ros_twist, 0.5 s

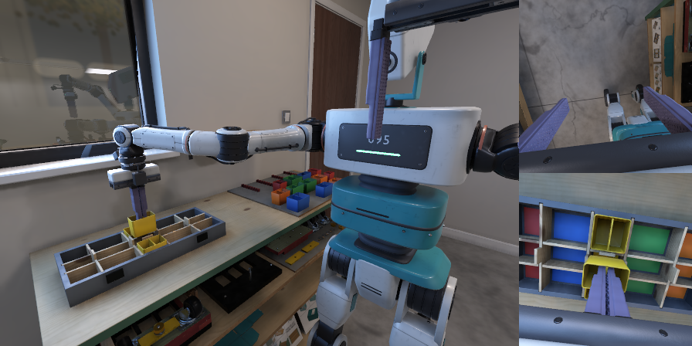R 524 -544 117, 0 -1 -100, -100 0 0, 2. L 414 150 413, 0 0 -100, 0 -100 0, 128. Base. Camera 753 197 443, -69 -68 -26, -70 72 -2

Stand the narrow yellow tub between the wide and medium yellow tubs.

right_twist: {linear: {x: 0.000, y: 0.000, z: -0.058}, angular: {x: 0.00, y: 0.00, z: 0.00}}
right_gripper: {position: 0.000}
left_twist: {linear: {x: 0.000, y: 0.000, z: 0.000}, angular: {x: 0.00, y: 0.00, z: 0.00}}
left_gripper: {position: 0.128}
cmd_vel: {linear: {x: 0.000, y: 0.000}, angular: {z: 0.000}}
